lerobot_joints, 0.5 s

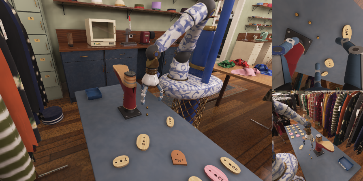R joints -67 34 -54 118 39 47 -101, 427 159 883, 1 1 -100, 0 100 1, 110, tips 0 -64 147, 54 31 147, -54 31 147. Torso joints 507. Base. Camera 803 688 1257, -43 -78 -46, -88 47 4
{"j1.pos": -67.2, "j2.pos": 34.3, "j3.pos": -54.2, "j4.pos": 118.1, "j5.pos": 39.2, "j6.pos": 46.6, "j7.pos": -100.5, "grip.pos": 77, "thumb_x.pos": 0.0, "thumb_y.pos": -64.0, "thumb_z.pos": 146.5, "index_x.pos": 54.0, "index_y.pos": 31.1, "index_z.pos": 146.8, "middle_x.pos": -53.9, "middle_y.pos": 31.0, "middle_z.pos": 146.6, "t1.pos": 507.2, "forward.pos": 0.0, "left.pos": 0.0, "turn_left.pos": 0.0}

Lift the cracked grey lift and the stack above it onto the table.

{"j1.pos": -72.9, "j2.pos": 25.9, "j3.pos": -64.7, "j4.pos": 109.8, "j5.pos": 27.1, "j6.pos": 60.9, "j7.pos": -93.1, "grip.pos": 58, "thumb_x.pos": 0.0, "thumb_y.pos": -50.4, "thumb_z.pos": 146.5, "index_x.pos": 40.8, "index_y.pos": 23.8, "index_z.pos": 146.7, "middle_x.pos": -40.5, "middle_y.pos": 22.7, "middle_z.pos": 146.6, "t1.pos": 506.6, "forward.pos": 0.0, "left.pos": 0.1, "turn_left.pos": 0.0}
